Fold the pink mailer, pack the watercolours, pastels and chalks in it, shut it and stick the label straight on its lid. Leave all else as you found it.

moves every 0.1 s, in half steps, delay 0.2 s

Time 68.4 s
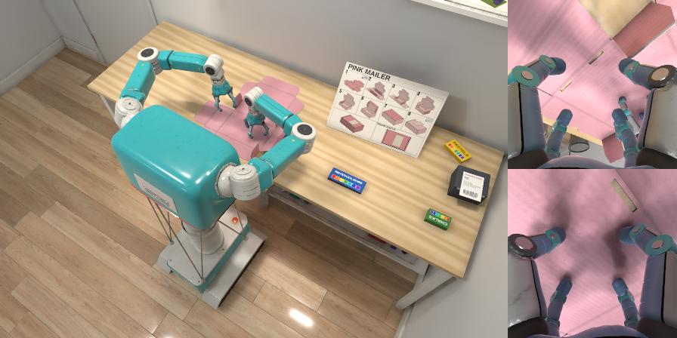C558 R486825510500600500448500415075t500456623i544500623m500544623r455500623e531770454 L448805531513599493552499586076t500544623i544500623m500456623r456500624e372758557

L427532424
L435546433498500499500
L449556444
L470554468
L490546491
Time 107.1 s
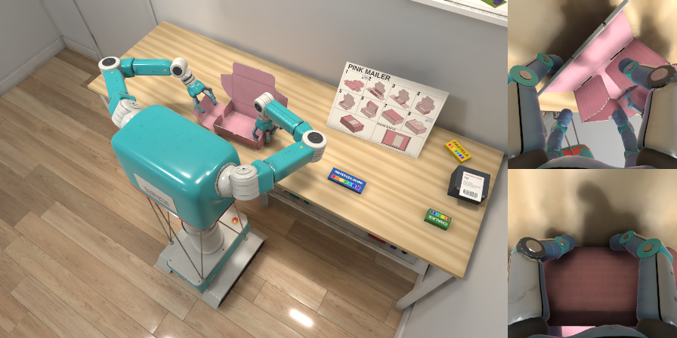C558 R495825503498600502404499473056t500467623i533500623m500536623r464500623e540770444 L433804536549582472549500587075t500544624i548500624m500456623r456500623e334760550

Rr495500502 L565448466499500497500
L568464465i495500499
Rm500513503 L565478466i495500500
Rr496500502 L560488469i496500500
Rm500512502 L553496473
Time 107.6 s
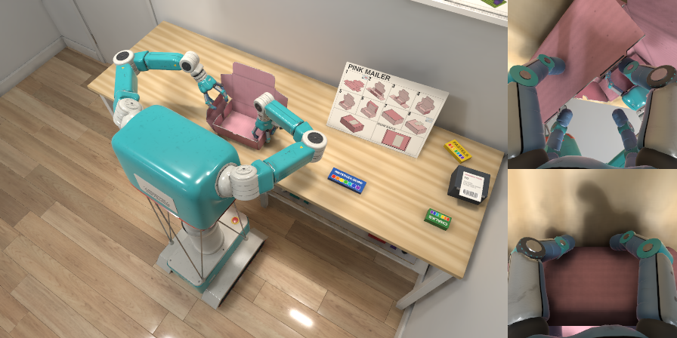C558 R495825503498600502404499473056t500467623i533500623m500536624r464500624e540770444 L448793528550582471549500587075t500544624i545500623m500456623r456500623e349759555

Rr497500502 L533498483
Rm500511502
Rr497500501
Rm500510502r498500501 Li499500501
Li500500501
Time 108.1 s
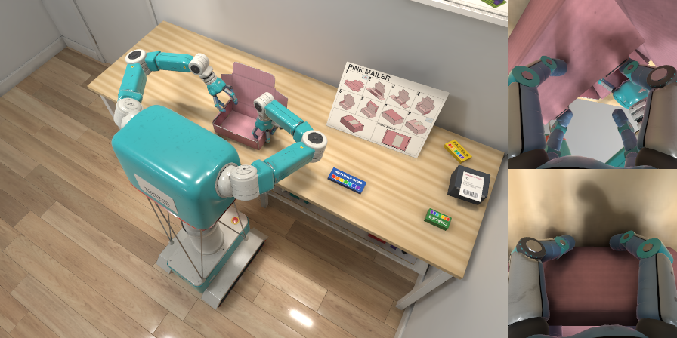C558 R495825503498600502404499473056t500467623i533500623m500536624r465500624e540770444 L457792523550582472549500587075t500544624i543500623m500456623r456500623e361760557

Rm500509502
Rr499500501 L502500501i501500500
Rm500508502 L501500503
Rr500500501 L501500503
Rm500507502 L501500503i501500500
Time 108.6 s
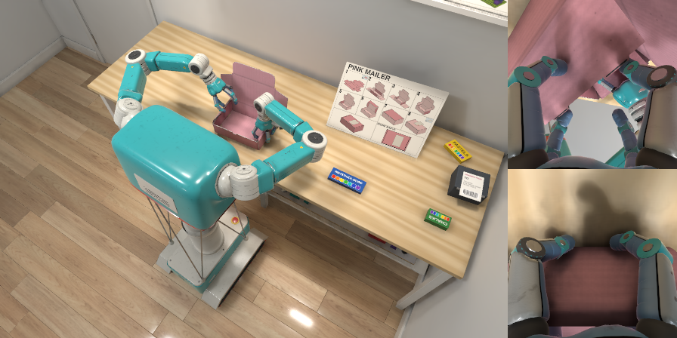C558 R495825503498600502404499473056t500467623i533500623m500536623r464500623e540770444 L457792523550582472549500587075t500544624i543500623m500456623r456500623e361760557

Li501500500
Rm500506502r501500501 Li501500500
L487500508t500492500i492500500m500508500r508500500
Rm500505503r502500501 L459500523t500488500i488500500m500512500r512500500
L432500537t500488500i488500500m500512500r512500500
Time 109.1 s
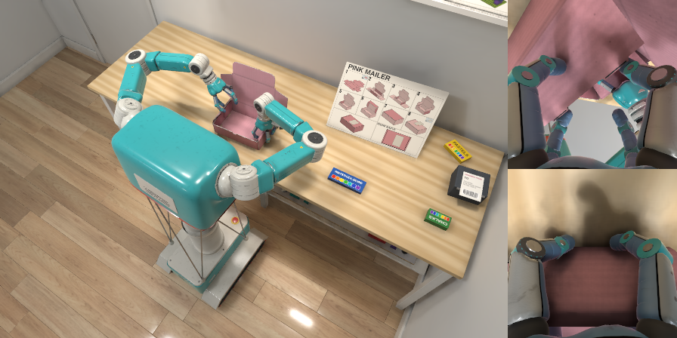C558 R495825503498600502404499473056t500467623i533500623m500536623r464500623e540770444 L457793523550582472549500587075t500544624i544500623m500456623r456500623e361760557

Rm500504503 L416504547t500494500i491500500m500511500r507500500
Rr503500501 L410506551501500503500t500495500i503500500m500506500r506500500
Rm500504502 L412502552503500505500t500493498i493500498m500507498r508500498
L425502543498496508500t500482493i476500491m500521491r523500491
Rm500504502r504500501 L451506529489484507500t500477489i465500484m500530484r531500484
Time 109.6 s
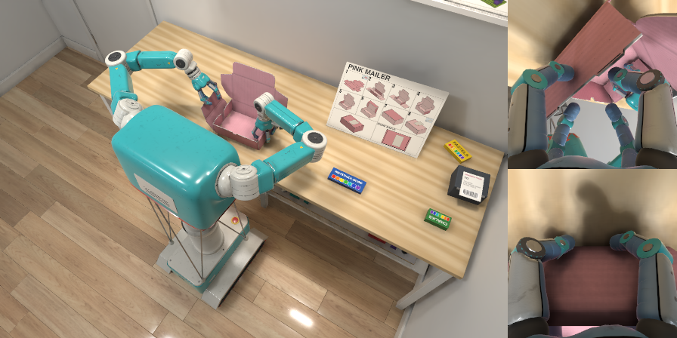C558 R495825503498600502404499473055t500467623i533500623m500535623r465500623e540770444 L437794534549583472549500587047t500530624i535500623m500470623r469500623e341758553

Rm500503502 L472510521483476507500t500505502i502500502m500495502r495500502
Rr504500500 L480510517479472506500i514500507
Rr505500500 L480512517479472506500
Rm500502502 L478512516479472506500r491500503
L478510516479472506500
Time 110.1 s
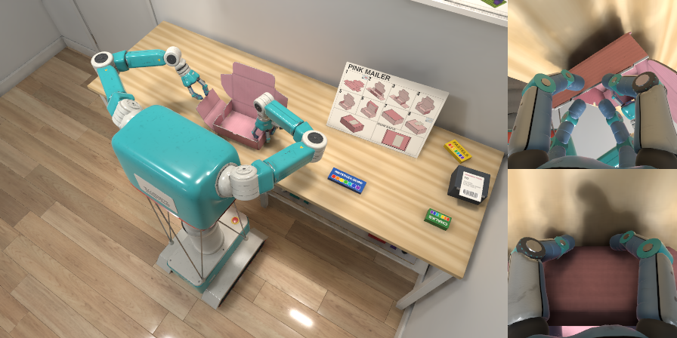C558 R495825503498600502404499473055t500467623i533500623m500535623r465500623e540770444 L426796541549582471532514594035t500525622i524500622m500477622r477500622e328754548

Rm500502502r505500500 L478510516479472506500
Rr506500500 L480512517481472507500
Rm500501502 L480512517481472507500
L478512516479472506500
L478510516479472506500
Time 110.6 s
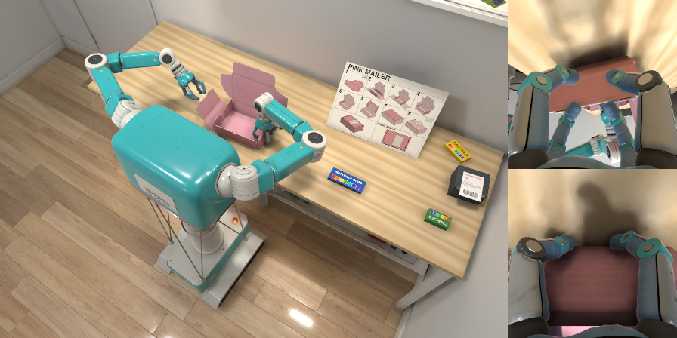C558 R495825503498600502404499473055t500467623i533500623m500535623r465500623e540770444 L420800545553579469506533594043t500528623i528500623m500472623r472500623e322753544

Rm500501502r507500500 L491526508482478503500
Rm500500502 L518556491487488494500e509530505
L538572479491496489500e519552512
L548558475494500487500e525554514
L550536474494500487500
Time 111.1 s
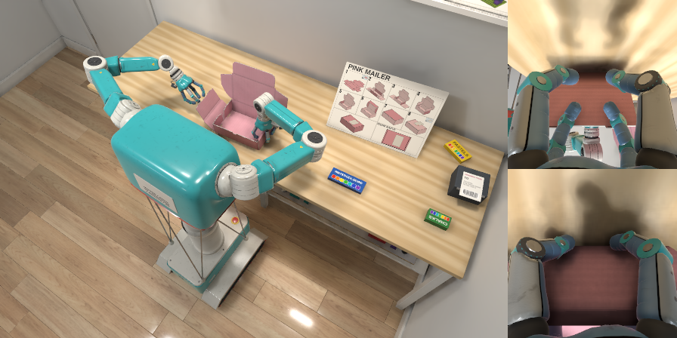C558 R495825503498600502404499472054t500467623i533500623m500534623r466500623e540770444 L420809546559574467489548587043t500528623i528500623m500472623r472500623e320755542

Rr507500500 L553512473492500485500
L551502470490500480500
L553490471486500477500
L551480472486500477500
L548476475488500477500r499500500
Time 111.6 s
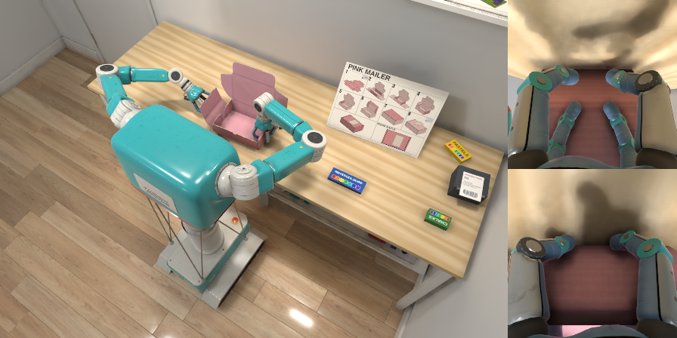C558 R494825503498600502404499472054t500466623i533500623m500534623r466500623e540770444 L435815538570559460499558582043t500528623i528500623m500472623r472500623e327770545

Rm500500501 L543474478491500482500
Rr507500499 L536476480
L530482484501500503500r498500500
L520492490508500513500
L515498492512500521500m500498501
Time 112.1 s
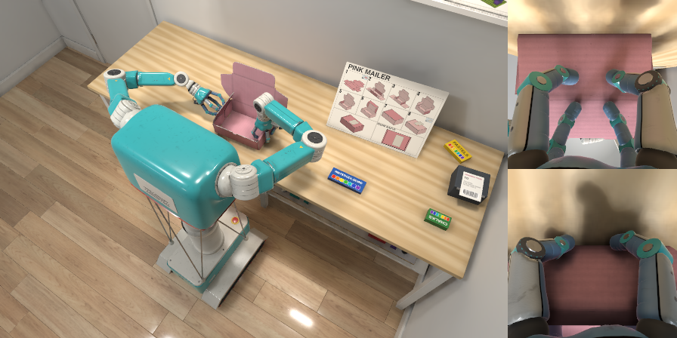C558 R494825503498600502404499472054t500466623i533500623m500534623r466500623e540770444 L445809532577547457506562578042t500528623i528500623m500473622r473500622e332775546

Rm500500502 L515502492513500525500m500497502r496500502
L514506494512500527500m500496502
Rr506500500 L514510494514500528500r495500502
L512514495514500528500m500495503
L512516495514500528500r494500503
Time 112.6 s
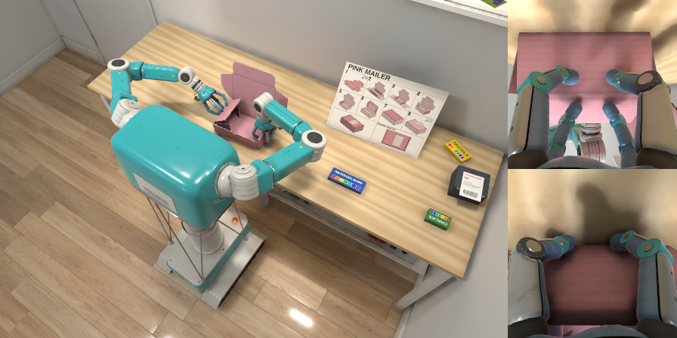C558 R494825503498600502404499473054t500466623i533500623m500534623r467500623e540770444 L447809531566565462495554584042t500528623i528500623m500474622r474500622e339766551

L509516497514500528500m500495503
L505514497514498528500r501500500
L503516499513498525500m500501501r503500499
Ri500500499 Lm500502501r504500499
Rr506500501 Lm500504501r504500500
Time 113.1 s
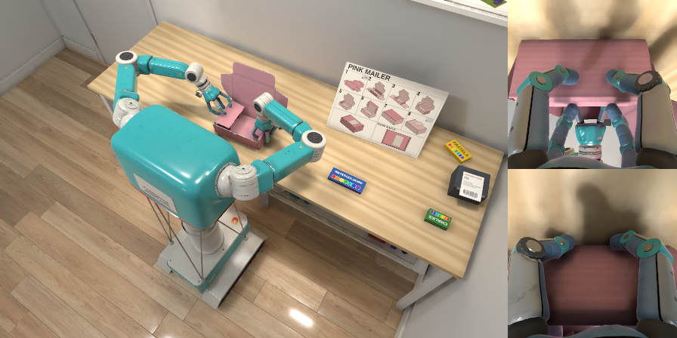C558 R494825503498600502404499473054t500466623i534500623m500533623r467500623e540770445 L449810530549583473484539591048t500528623i528500623m500467624r468500624e352759556

Rt500501500 Lr505500500
Rm500500503 Lm500506500
R502526494 L496518501498500499500r506500500
R502532494t500501499i499500500r505500500 L491514501491500489500m500507500
R502536494m500501502 L488506505486500479500m500508499r507500499
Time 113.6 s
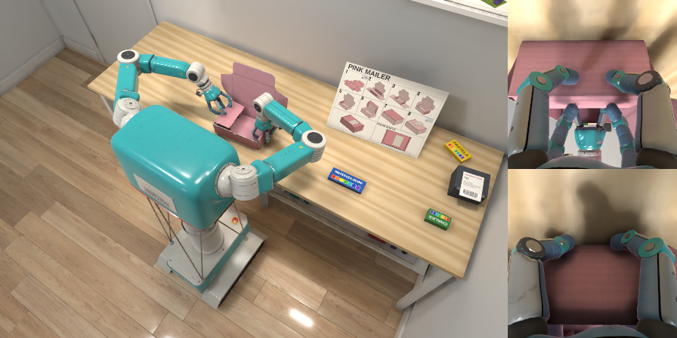C558 R494825503498600502404499473054t500466623i534500623m500533623r467500623e540770444 L449810530549583473484539591048t500528623i528500623m500467624r468500623e352759556

L486498506485500474500m500508499r508500499
R502536494i499500501 L487492508484500472500m500507498r507500498
R501500503500500500500 L506502502505500510500
hold
Rt500502500r504500500 Lr502500499
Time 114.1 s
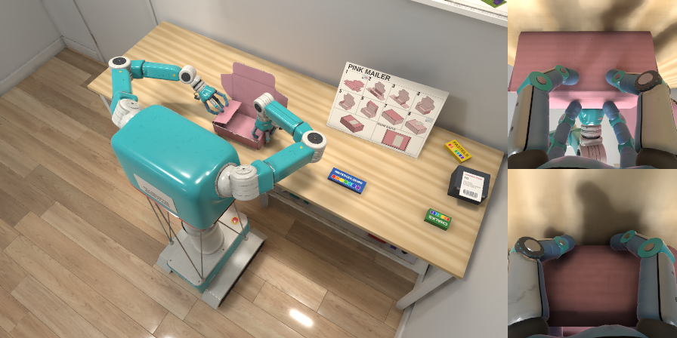C558 R494825503497600502404498472054t500466623i534500623m500533623r467500623e540770444 L447809531564567463493553585042t500528623i528500623m500473624r474500623e341764552

Lr499500500
Rr502500499 Lm500501500
R501502498t500502500m500501500r501500499 Lr498500501
Ri499500499 L496504501498500499500m500499500r497500501
R501508498m500500499r501500499 L491500501493500489500r497500501
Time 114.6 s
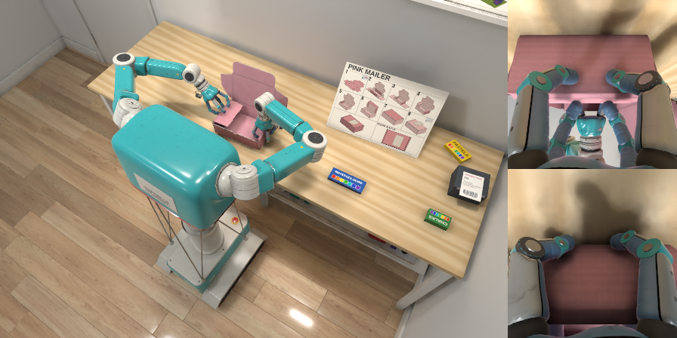C558 R494825504497600502404497472054t500466623i534500624m500534624r469500624e540770444 L449809530558575467489547588041t500528623i529500623m500474623r475500622e346761554

R501514498r500500499 L485496501488500479500m500499500
R499514497 L482494505487500475500m500499500
Ri499500500m500499501 L483494507485500474500m500499500r499500500
Rr500500501 L482500509484500472500m500498500
R501512498r499500501 L480504510486498472500
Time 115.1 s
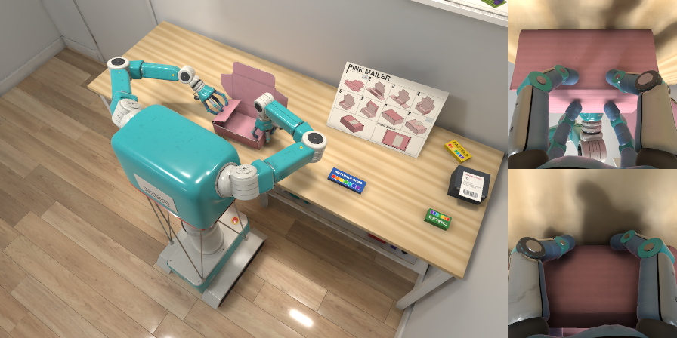C558 R494825504497600503404498472054t500467623i534500623m500534622r468500622e540770444 L446808531568562461497556583042t500528623i529500623m500473623r472500623e339765552

Ri498500500 L484504510491498482500
hold
Rm500498502r498500501
hold
Rt500502500
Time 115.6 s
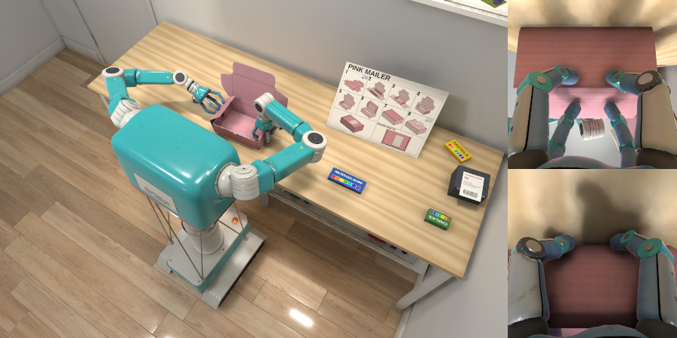C558 R494825504497600503404497472054t500466623i534500623m500534623r468500622e540770444 L443808533577547457506562578044t500528623i529500623m500471623r471500623e331773547

Rr498500502 L508504494r501500500
Rr497500502 L516510490501502503500
L516508490505502512500
L511506493510500520500m500501501
L510504495514500523500
Rr496500501 L508504494513500525500r503500500
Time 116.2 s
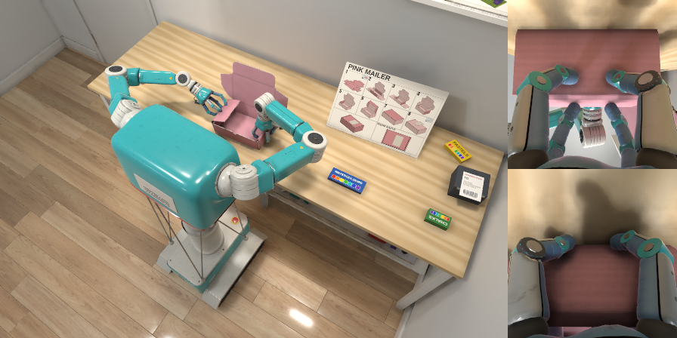C558 R494825504496600503404497472054t500466623i534500623m500534623r468500623e540770444 L446809531574552457503561579044t500528623i529500623m500471623r470500623e334772548

L508504496514500528500
L505506497514500528500
Rr495500501 L505508497515500526500
L505510497515500526500m500502499r503500499
Ri497500499 L506510495512500527500m500503499
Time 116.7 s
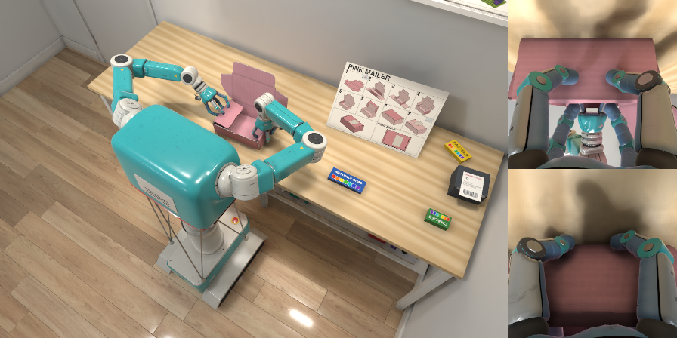C558 R494825504496600503404497472054t500466623i534500623m500534623r468500623e540770444 L448811530560572466490549587045t500528623i529500623m500470624r471500624e343763553

Rr495500501 L505512497514500528500
Ri497500500m500498502 L504512499518500531500
L504512499518500535500m500503500r504500500
Rt500503499r495500501 L503512499519500538500
L503514499520500536500m500504500
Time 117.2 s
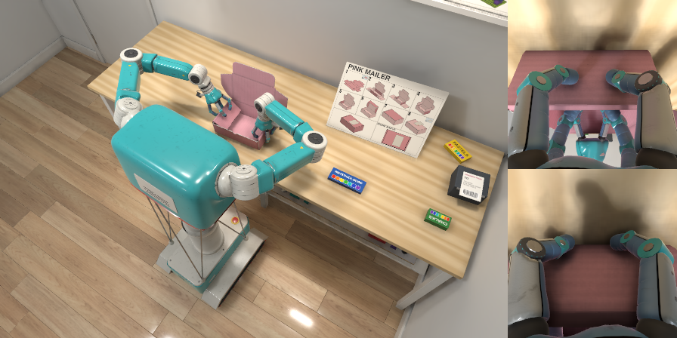C558 R494825504496600503404497472054t500466623i534500623m500534623r467500623e540770444 L449813529540589477480533592045t500528623i529500623m500470623r471500623e355758556

Rm500498501r496500501 L501514498519500533500m500503499r503500499
L500516500516500530500m500503499
Ri497500499 L497516501516500528500
Rr497500501 L497516501514500528500
L497512501509500518500
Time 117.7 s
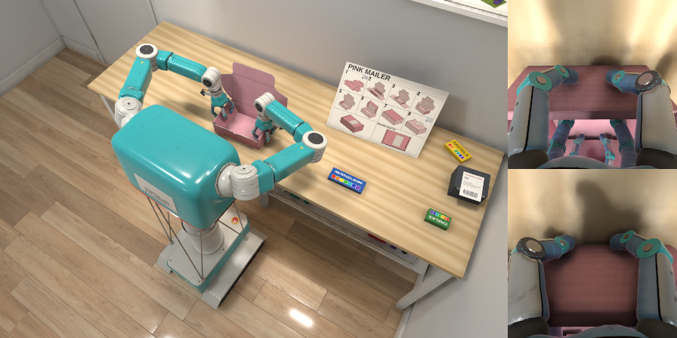C558 R494825504496600503404497472054t500466623i534500623m500534623r465500623e540770444 L449817529511599494474508596043t500528623i529500623m500472623r472500623e376753557

hold
Rr498500501
L495502503r501500500
L495502503501500504500t500495500i496500500m500501500r500500501
L492504504502500507500i495500500m500500501r499500500
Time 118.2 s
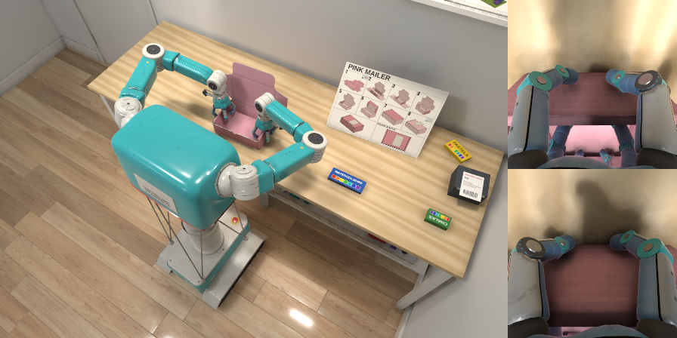C558 R494825504496600503404497472054t500466623i533500623m500534623r466500623e540770444 L449818529504600498474503596044t500528623i529500623m500472623r472500623e380753556

L492508504504500508500t500495500i495500500m500500501
L493510502t500495500i495500500m500501500
Rr499500501 L493510502t500495500i495500500m500501499
L493510502t500495500i495500500m500502499r500500501
R501508498 L495512503t500495500i495500500m500501500r500500501
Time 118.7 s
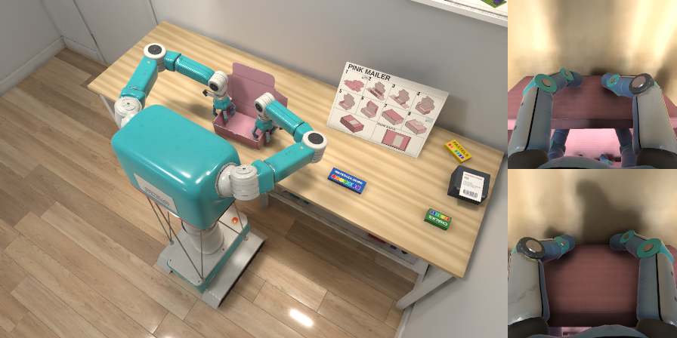C558 R494825504496600503404497472054t500466623i533500623m500534623r466500623e540770444 L449819529501600500473500596038t500520623i522500623m500469624r470500623e382753556

R506482495496502492500m500498500 L495512503t500495500i494500500m500501500r501500500
R508450494493504489500 Lt500499500i494500500m500501500
R505414497t500500499i500500499r501500500 L494504500t500498499i498500499m500503499r503500499
R501398498499500496500t500498500i502500500r502500499 L496502499499500502500t500487493i483500491m500520493r520500493
R501406498t500498501 Lt500477485i470500478m500535482r536500482
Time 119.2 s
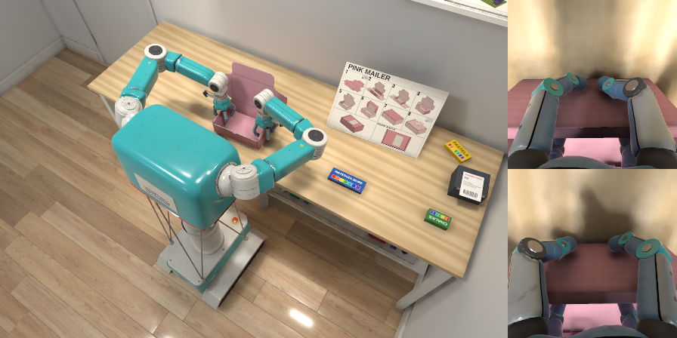C558 R496818503500600500403500474051t500469623i531500623m500533624r464500624e540768445 L448821530500600500473500596036t500517624i517500624m500467624r468500624e382754556

R492424498m500501500 Lt500471479i463500468m500542473r543500473
R458442495504500501500 Lt500480487i473500480m500528485r528500485
R416458492510500503500 L499498497t500486491i478500484m500520490r521500489
R397478488511498504500
R394492483513498504500 Lt500484489i476500482m500522488r523500487
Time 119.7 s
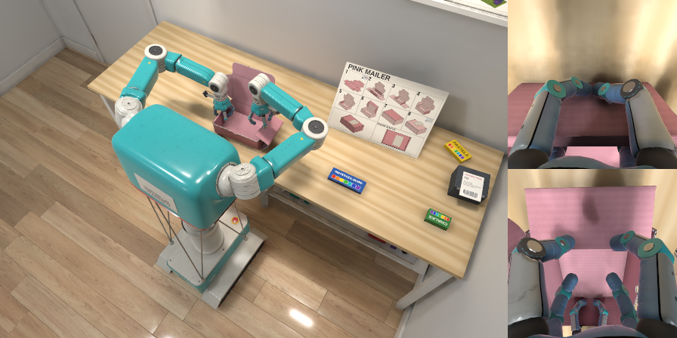C558 R490798502501600502403501474053t500467623i533500623m500533623r466500623e539756448 L448821530500600500473500596018t500509620i510500620m500478620r479500621e382754556

R395504479513500504500 Lt500485490i477501484m500521490r521501489
R395512479513500504500 Li478501484m500520490r521501489
R397516494511500504500 Li478501484m501520490r521501489
R399516514511498504500 Lt500483488i475501480m501524487r524501486
R404516537513498504500 Lt500484489i476501482m501523488r523501487
